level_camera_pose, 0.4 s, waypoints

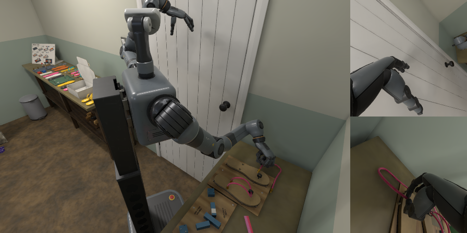R 456 801 632, -20 94 -28, 58 -12 -81, 0, tips 18 35 108, 24 52 110, 6 45 64, -14 43 56. L 32 189 1116, 19 95 27, -98 19 2, 96, tips 17 13 122, 29 -106 123, 6 -107 125, -18 -107 121. Base. Camera 848, -2 58 81, 100 3 0
R614700408480594472558488419000t500500500i500500500m500500500r500500500 L508547529519595527402519502096t500500500i500500500m500500500r500500500 B500500500

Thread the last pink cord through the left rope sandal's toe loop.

R614700407478592468560487421000t501507496i500492496r500499501
